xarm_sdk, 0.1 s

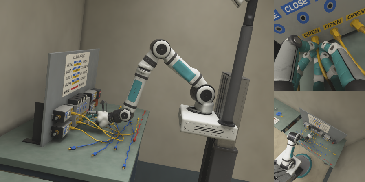R 691 76 42, 92 -10 -37, -38 -25 -89, 3, tips 0 -19 141, 10 -5 147, 1 -2 147, -6 4 150, -7 -6 146. Base. Camera 285 1620 565, 9 -98 -19, -98 -12 15
arm.set_servo_cartesian([690.7, 76.2, 42.3, -112.4, -15.9, -90.0])
arm.set_gripper_position(14)
arm.move_thumb(0.0, -19.1, 141.2)
arm.move_index(9.5, -4.9, 146.9)
arm.move_middle(0.9, -1.5, 147.2)
arm.move_ring(-6.0, 3.6, 150.3)
arm.move_little(-6.7, -6.4, 146.1)
base.move(0.0, 0.0, 0.0)

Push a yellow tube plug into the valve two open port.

arm.set_servo_cartesian([701.1, 75.6, 42.3, -112.9, -15.9, -90.1])
arm.set_gripper_position(253)
arm.move_thumb(0.0, 0.5, 128.5)
arm.move_index(-32.5, 10.7, 103.0)
arm.move_middle(-27.1, -37.6, 100.1)
arm.move_ring(27.8, -38.2, 99.4)
arm.move_little(33.1, 12.5, 103.1)
